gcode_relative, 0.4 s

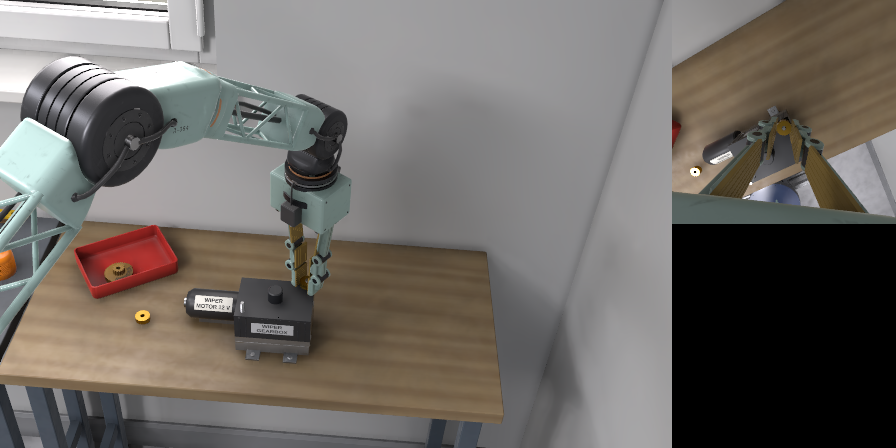R 847 -534 123, 0 0 -100, -57 -82 0, 26. Camera -290 -601 1237, 76 1 -65, 6 -100 5

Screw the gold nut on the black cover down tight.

G91 G1 X-0.3 Y0.5 Z-0.3 A0.0 B0.0 C-35.2 S0.0
